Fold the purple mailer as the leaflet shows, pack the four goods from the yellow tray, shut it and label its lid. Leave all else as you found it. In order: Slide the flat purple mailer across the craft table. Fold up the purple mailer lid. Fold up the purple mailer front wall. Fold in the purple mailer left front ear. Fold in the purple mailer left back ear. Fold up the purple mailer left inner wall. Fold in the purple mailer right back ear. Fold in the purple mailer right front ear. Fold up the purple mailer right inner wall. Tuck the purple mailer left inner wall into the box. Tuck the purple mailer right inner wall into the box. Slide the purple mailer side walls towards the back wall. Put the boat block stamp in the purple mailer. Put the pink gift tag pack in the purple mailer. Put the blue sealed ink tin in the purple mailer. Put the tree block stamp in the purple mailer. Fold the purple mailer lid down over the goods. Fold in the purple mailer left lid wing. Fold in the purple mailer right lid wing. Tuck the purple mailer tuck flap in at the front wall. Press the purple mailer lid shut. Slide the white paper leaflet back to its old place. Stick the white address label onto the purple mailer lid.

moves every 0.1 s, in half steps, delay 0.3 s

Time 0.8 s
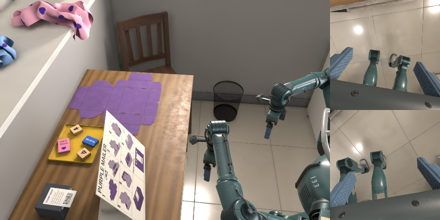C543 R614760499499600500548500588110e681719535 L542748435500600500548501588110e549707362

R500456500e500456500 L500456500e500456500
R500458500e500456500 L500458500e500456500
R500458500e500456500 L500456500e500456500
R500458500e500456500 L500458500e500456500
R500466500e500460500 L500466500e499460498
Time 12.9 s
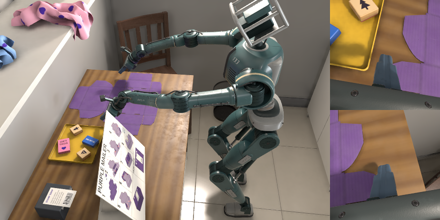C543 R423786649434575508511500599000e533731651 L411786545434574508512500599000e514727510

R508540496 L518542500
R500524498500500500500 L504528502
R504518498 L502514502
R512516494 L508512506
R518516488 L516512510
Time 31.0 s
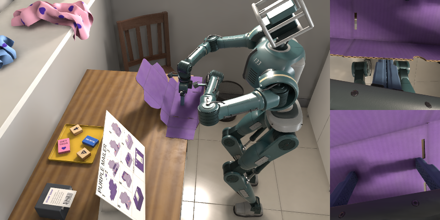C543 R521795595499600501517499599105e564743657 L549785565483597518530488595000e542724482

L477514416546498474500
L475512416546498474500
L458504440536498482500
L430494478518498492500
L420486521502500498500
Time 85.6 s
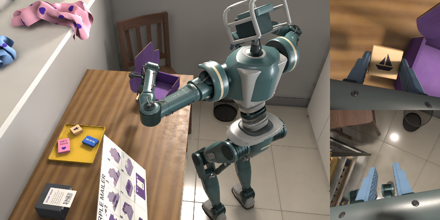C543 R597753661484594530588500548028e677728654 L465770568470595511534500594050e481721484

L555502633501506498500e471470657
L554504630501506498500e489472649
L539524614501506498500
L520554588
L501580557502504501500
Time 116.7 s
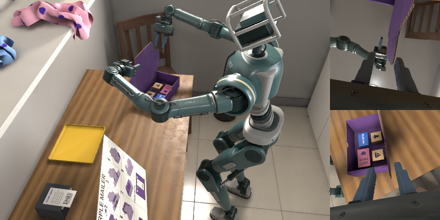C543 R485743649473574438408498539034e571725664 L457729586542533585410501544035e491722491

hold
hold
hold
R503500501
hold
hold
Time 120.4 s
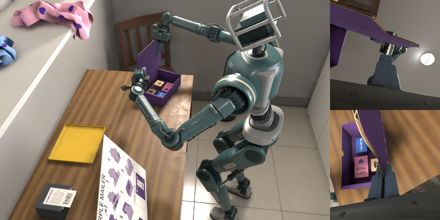C543 R482752643472574439409500542002e569730661 L468740593513506599483402508000e502751477

L492492450
L487484420502504506510
L483492434505524536500e505494485
L485504472507544570500
L485510495509556586500
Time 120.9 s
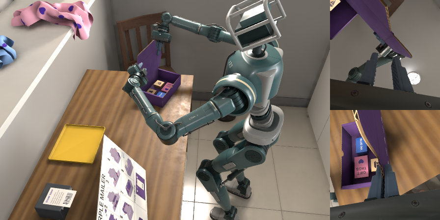C543 R482752643473574439409501542002e569730661 L466736588517518597450417525030e499741475

L486512497508556589503
L485512495510556593500
L483514494510558593500
L481516494509558591500e480454559
L478516493509556591503e484452547
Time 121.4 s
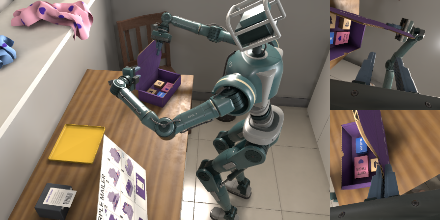C543 R482752643473574439409501542002e569730661 L462736579539528588512404525034e496740483

L477516491511556590500e486458537
L476516492509556591500
L472514494509556591500
L473512495509552586500
L481508496506534555500
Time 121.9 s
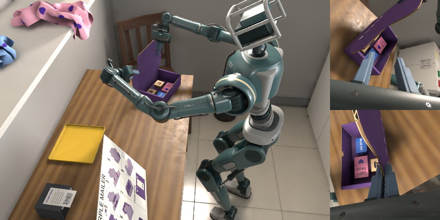C543 R482752643472574439409501542002e569730661 L456740577545557569584446489037e491729498

L494506500502514521495
L506520515
L514536531500498500492
L518546536
L517542534502500499488
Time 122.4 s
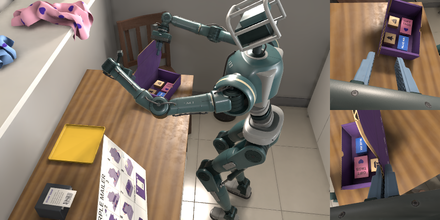C543 R482752643472574439409500542002e569730661 L451743576530575559589500455034e490726500

L510528522
hold
hold
L500498500500500500486
hold
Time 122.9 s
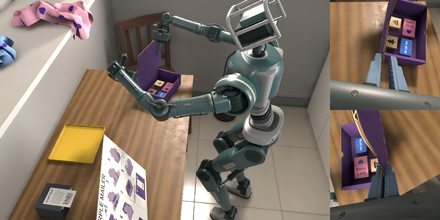C543 R482752643473574439409500542002e569730661 L455752584530574560589500455014e491732502

hold
hold
hold
L500500500500500500500
hold
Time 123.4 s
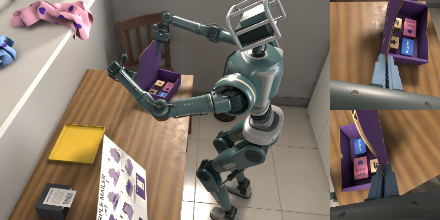C543 R482752643473574439409500541002e569730661 L455752584530574560589500455002e491732502

hold
R503500497500528500500 L506500500498474501500e505508457
R508498493500554500500 L510500498500446500500
R515498488500568500500 L518500497500432500500
R510498486500574500500 L516500498500428500500
R510500486499578503500e557508532 L517500500500424500500
R509498484500580504500 L518500502500424500500
R513502482500580506500 L522504502501424504500
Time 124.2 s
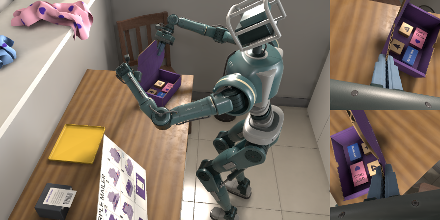C543 R484752642455575451426500567004e580736668 L456752583509574566599500486002e493735489

R514504482501580513500 L524506502505424507500
R517508478502578521500 L527508498511424513500
R519512478502574527500 L529510498516426520500
R522518474500570534500 L531514497523430526500
R526524473499566541500 L535518495529436532500
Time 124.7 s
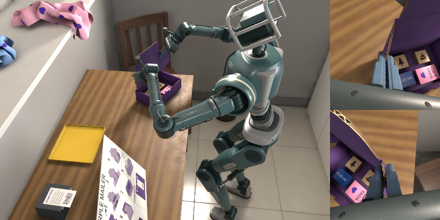C543 R487752637430571494487496599007e590738672 L462753584461571559585503553002e495736481

R531536475503548548500e494568462 L534526489532452539500e515556535
R536546478511526556500e524560480 L534534483534470549500e524552506
R540558482518510557500e550556490 L533542479528486556500e530552484
R538566488523498553500e559554492 L528550479523496560500e536552476
R532568490527490543500e556542496 L521548481517502556500e532542477
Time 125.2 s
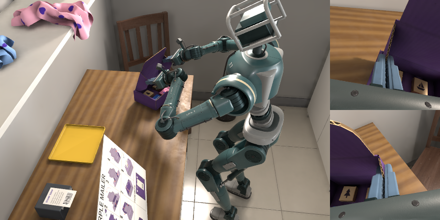C543 R493754631419541542546500589002e585751664 L472757583418542539542498591002e497749491

R519552495518490519500 L508530488508502533500
hold
hold
L489498500500496500512
L497500497500496500516
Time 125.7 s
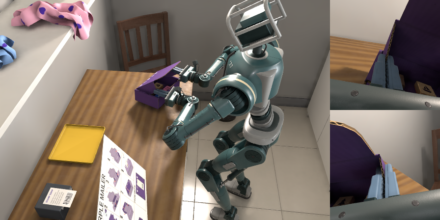C543 R501763627413489547547505588003e595763661 L481767578410493543543497590002e505760486

L527502486
L559504475497498499500
L547504478e509512496
L515502488495502498509
L484488476472520494500
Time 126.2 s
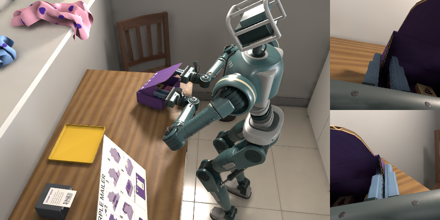C543 R502765626411490544544503590002e596763662 L483767577409492542542497591018e506761485

L473478451447540486500
L478472448440548484509
L491470476445544485500
L497470497449538485500
L498472505452536486508
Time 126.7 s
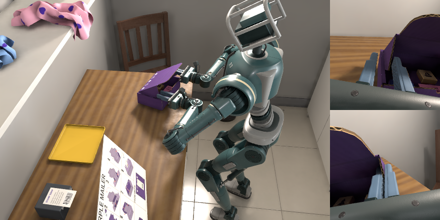C543 R502765626411490544544503590002e596763662 L486765569416507554554512583027e505751470

L500472511454536485500e494422489
L505470518454536485500
L505470519454534485500
L508470527451536484507
L514472537447540484500
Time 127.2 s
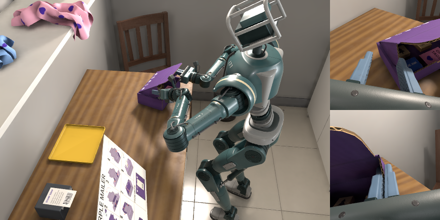C543 R501765626411490544544503590002e596763662 L485757567442545568581535547044e506725456

L520470548444544483500e451450596
R500514504 L530476568446546482503e448460629
L542492593451542482505e454460661
L548504608454536485500
L548514614457532489500
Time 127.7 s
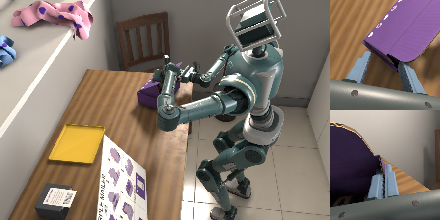C543 R502765627411490545545504589002e597763662 L487749574471579554594535499051e497709470

L539534596469522492500
R499514498500498494511 L523562566486510497500
L509562535496502500500
R502506499500500496510 L503538514
R524502491
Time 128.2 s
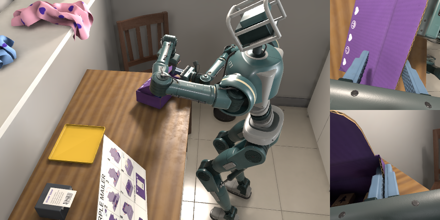C543 R502765627412491546546504589002e596763662 L499750599494597524590515458057e492702512

R555506475
R555506475e520510497
R527502487500500500492
R509500514488494490500
R513500540467482470500e569466546
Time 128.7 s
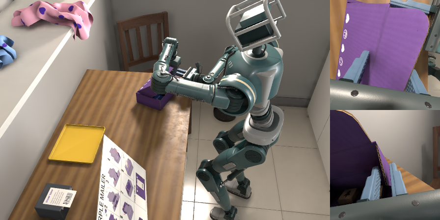C543 R507767624411493545545503589017e599765662 L500757604495597522589515457056e492705518

R522494552455472459497e599442563
R511496545454470458500e580424559
R490500536457474461500e546416549
R478506532460476462500e525418538
R473508531460478464500
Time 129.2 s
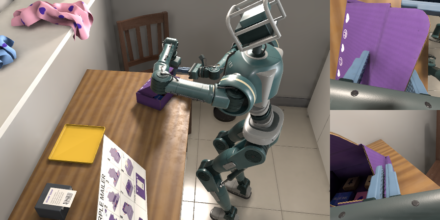C543 R513767629408517534536514592002e612758670 L500758604494597522589515457056e492705518

R463508527461480466500
R455510522464480467500
R450512521464480469500
R449510524464480469495e448482498
R448508522464480467500e436508488
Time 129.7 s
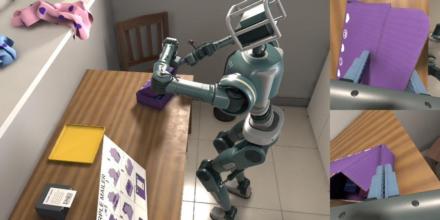C543 R508768638416554501525538589002e618739679 L500758604495597522589515457056e492705518

R448506522463478465500e421526477
R450508519462478467500e411524470
R453508511468482472500
R456508504474486478500
R458510501477486479500
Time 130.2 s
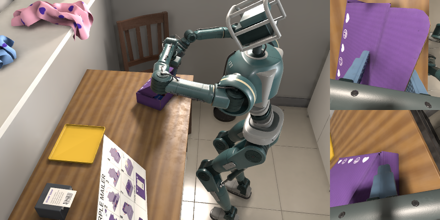C543 R494770644437570466523558578000e603737677 L500758604495597522589515457056e492705518

R460512502479488478500
R457514495480490482500
R447524462484492487500
R439538429490496491500
R435546409
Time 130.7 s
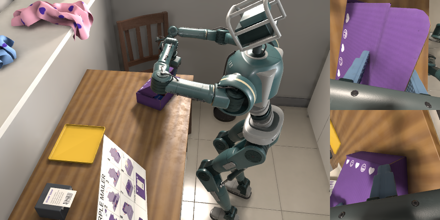C543 R482772645461569440527571565000e579738667 L500758604495597522589515457056e492705518

R448546413
R486532441
R519520471
R523508493
hold
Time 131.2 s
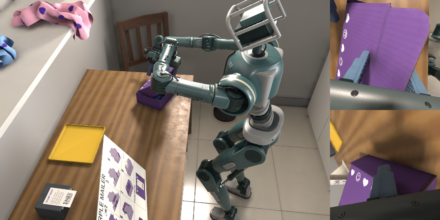C543 R468780628468566432529575560000e558737646 L500758604495597522589515457056e492705518

R503500501
hold
hold
R503480537500504500500e509482518 L506502498499500498513
R512460577500510500500 L511504494499500498527
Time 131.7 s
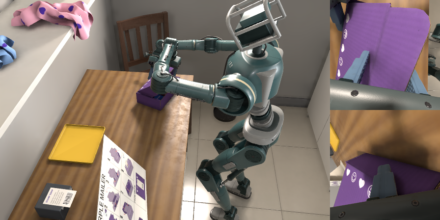C543 R471783624468567433529574560000e563742651 L500758604495597522589515457056e492705518

R531450599 L514504492
R552452592496504500510 L515504494500500500528
R574444570481504496509 L515504494
R589438537463506493521 L513504495
R596434493442508488500e596530551 L509502496
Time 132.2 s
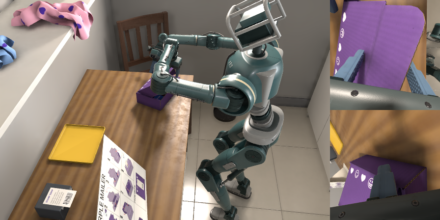C543 R474776637465567434532574559000e568739657 L502758603495598522589514457077e492705517

R595434457429510487521e605544539
R595436436424512486500e614552529
R593438428426512485510
R586446422435512486500
R577454421444512487500e600558488
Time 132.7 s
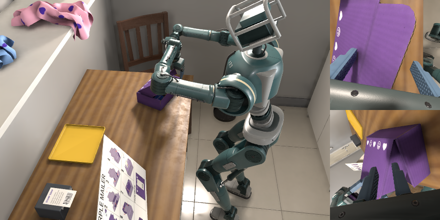C543 R496761642463541416540588525030e590744671 L505759602495597522589514457097e492706516

R548472447465508492500e562546483
R518490480
hold
hold
hold
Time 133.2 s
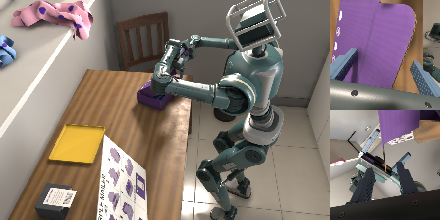C543 R517748624456499410549583475040e617756671 L505759602495597522589514457097e492706516

hold
hold
hold
R499500498
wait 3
R491500478497500499493
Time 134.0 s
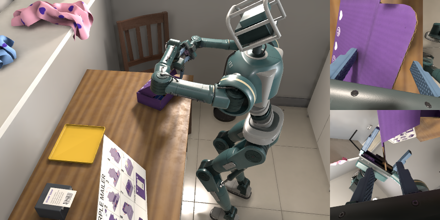C543 R516748624456498410549583474040e617757671 L505759602495598522589514457097e492706516

R483498455497502497486
R481498443496502495500
R483496449499502496487
R488498468
hold
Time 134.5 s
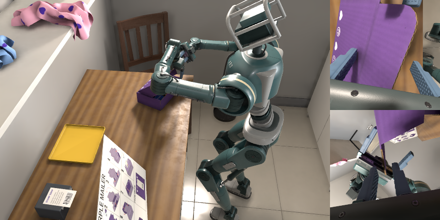C543 R514748618455497411550582472026e615758670 L505759602495598522589514457097e492706516

hold
R501500502500500500487
hold
hold
hold
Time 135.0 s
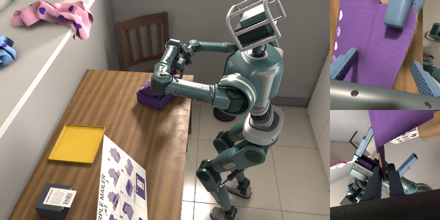C543 R512747612455497411551581471009e612759669 L505759602495598522589514457097e492706516

R502502499504500505500
R506514498519500533500
R511528494538500565500
R509536495548500580500e507528480
R503540497549500584500e505528479
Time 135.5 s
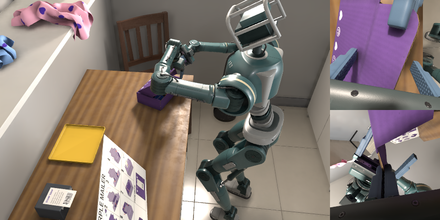C543 R512748612455497411548583473002e612760668 L505759602495597522589514457097e492706516

R498540501549500584500e500528477
R493538505549500584500e496530474
R488534507547500585500e492526473
R482534509547500585500e488524475 L498500501500500500490
R481528512545500579500 L496500500500502500500
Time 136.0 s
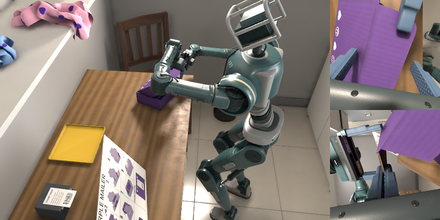C543 R514757611456501410479597511002e613767663 L505759601495598522589514457096e492706516

R479522512540502570500 L492498501500504500482
R486512508525502544500 L490498502500504500500
R494502502506502511500 L492498501500504500488
R509490495485502472500 L490498502500504500500
R516480492469502441500 L492498501500504500488e501492497
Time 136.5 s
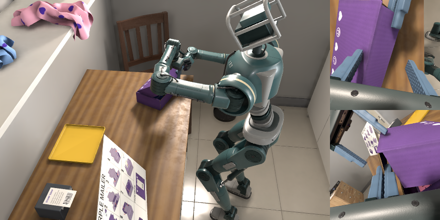C543 R509765614454504411425552541002e610774656 L503758602495597522588514455076e492706516

R522472490460502428500 L492498501500504500500
R518470491460502428513e517474528 L494498500
R511478496473500451500 L494500500499502498500
R509492507487500477514
R521498537
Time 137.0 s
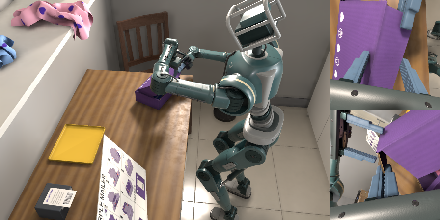C543 R512761612454503411452584527002e612772658 L501758602496597522586515452056e492705516

R526500569502500493492
R485514585519506471500
R435528587535514450490
R408536589543518439500
R404538586544520436495
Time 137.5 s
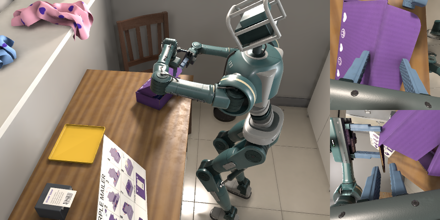C543 R517759622454506411471593521013e617767663 L501758602497597522586514451056e492705516

R401540561541518444500
R397546528534514455500
R397550482521508471500
R403552443510504488500
R411554423
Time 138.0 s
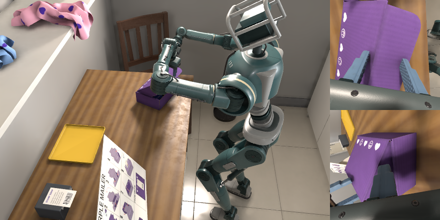C543 R493769641460559430524581554000e593749669 L501758602497597522586514452056e492705516

R420550424
R464556439e468510461
R505538457
R523514481
hold
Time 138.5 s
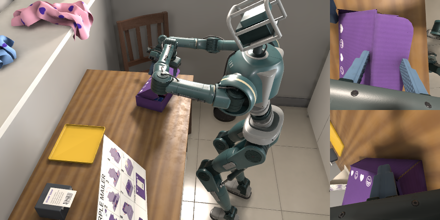C543 R470780628464567435533574558000e566743653 L501757602497597522586514451056e492705516

hold
hold
hold
hold
R494500479500494500500 L489516500504494509500
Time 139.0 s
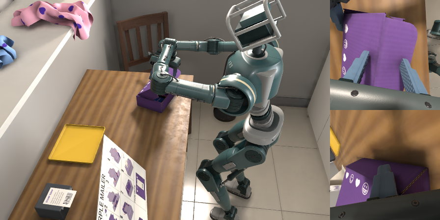C543 R472783624464567436533574559000e568746654 L501758602497598522586514451056e492705516

R488500464500488500500 L479530502508488516500
R490500468500490500500 L472534506510490520500
L468530512509496518500
L468528517506500515500
L473530514504500509500
L486536508
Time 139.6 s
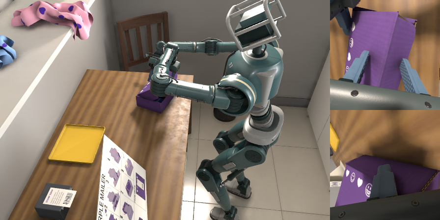C543 R471783619467567434530574561000e564746650 L496763603485595526587525458056e491706515

L500536500
L509530495
R500502500 L514528492
L516524492498500494500
L520522490496500491500
